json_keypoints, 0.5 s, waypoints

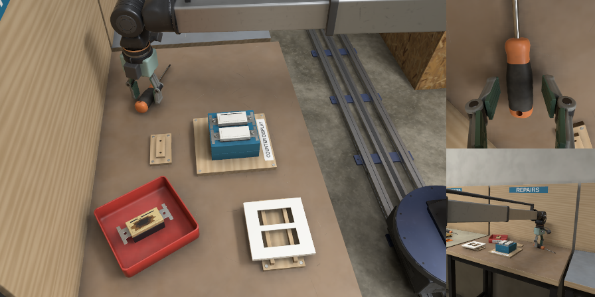R 1063 -177 27, 0 0 -100, -92 40 0, 52. Base. Camera 944 572 700, -7 -63 -77, -99 11 0
{"arm": {"points": [1063.1, -176.9, 146.6, 1096.2, -191.0, 26.6, 1030.3, -162.2, 26.6]}, "base": [0.0, 0.0, 0.000]}

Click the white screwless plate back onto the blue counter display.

{"arm": {"points": [965.8, -123.1, 237.4, 1028.6, -115.8, 133.4, 991.4, -105.3, 119.8]}, "base": [0.0, -0.3, 0.000]}
